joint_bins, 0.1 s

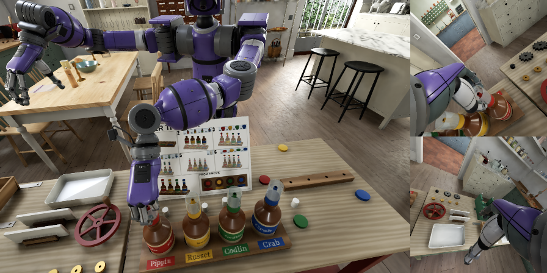R joints 105 73 -63 97 -104 81 -155, 516 -395 410, 0 0 -100, 100 -6 0, 96, tips 15 -12 123, 21 106 124, 4 106 125, -13 107 122. L joints 101 5 -86 47 49 -72 69, 686 37 226, -2 -2 -100, -94 -35 2, 32, tips 16 -21 124, 25 -67 126, 5 -68 125, -10 -43 56. Torso joints 487. Base. Camera 871 262 643, -74 -26 -62, -30 95 -4

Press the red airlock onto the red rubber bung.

128 128 128 128 128 128 128 255 128 128 128 128 128 128 128 128 128 128 128 128 128 128 128 127 128 128 128 91 128 130 128 128 127 128 128 126 128 128 128 128 128 128 128 128
